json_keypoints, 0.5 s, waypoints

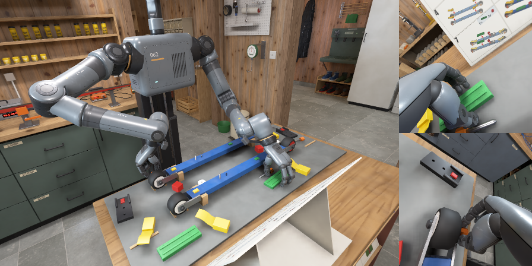R 301 -229 51, 0 26 -97, -37 -90 -24, 3, tips 16 33 123, 25 61 125, 6 44 63, -13 42 57. L 623 140 28, 0 0 -100, -100 -2 0, 53, tips 17 -12 124, 27 -82 125, 6 -82 124, -13 -40 67. Base. Camera 1001 -462 576, -74 50 -45, 59 81 -6
{"right": {"points": [300.7, -260.2, 166.8, 305.3, -218.7, 53.7, 296.8, -239.3, 48.2], "thumb": [15.6, 33.2, 123.4], "index": [24.8, 60.8, 124.6], "middle": [5.6, 44.5, 63.2], "ring": [-13.5, 41.8, 56.7]}, "left": {"points": [623.0, 140.1, 148.3, 586.5, 138.9, 28.3, 659.8, 140.6, 28.4], "thumb": [16.8, -11.9, 123.7], "index": [26.7, -81.5, 125.0], "middle": [5.6, -81.9, 124.4], "ring": [-13.1, -40.4, 66.7]}, "base": [0.0, 0.0, 0.000]}

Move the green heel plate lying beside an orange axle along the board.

{"right": {"points": [302.7, -260.7, 166.8, 305.9, -220.5, 53.4, 298.5, -238.4, 48.6], "thumb": [15.5, 33.1, 123.5], "index": [24.8, 60.9, 124.6], "middle": [5.6, 44.6, 63.2], "ring": [-13.3, 41.2, 57.5]}, "left": {"points": [624.1, 141.0, 147.2, 598.5, 139.4, 27.2, 650.0, 141.9, 27.3], "thumb": [16.9, -24.2, 123.7], "index": [25.7, -69.7, 125.0], "middle": [5.6, -70.1, 124.4], "ring": [-13.1, -40.4, 66.8]}, "base": [0.9, 0.0, 0.000]}
